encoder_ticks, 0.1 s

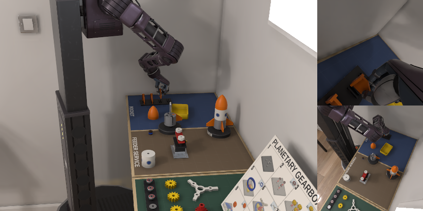R joints 49 3 -115 86 17 -79 116, 349 87 54, -11 1 -99, 99 -9 -11, 0, tips 13 33 104, 19 46 105, 5 44 105, -8 34 54, -18 33 48. Torso joints 859. Base. Camera -325 -1613 873, 33 84 -44, 93 -36 1
2611,2079,743,3032,2245,1148,3367,0,13,33,104,19,46,105,5,44,105,-8,34,54,-18,33,48,859,0,0,2048

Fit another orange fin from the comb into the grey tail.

2681,2161,689,3153,2227,1252,3239,0,14,43,100,18,41,103,5,39,102,-9,34,52,-17,33,46,859,0,0,2048
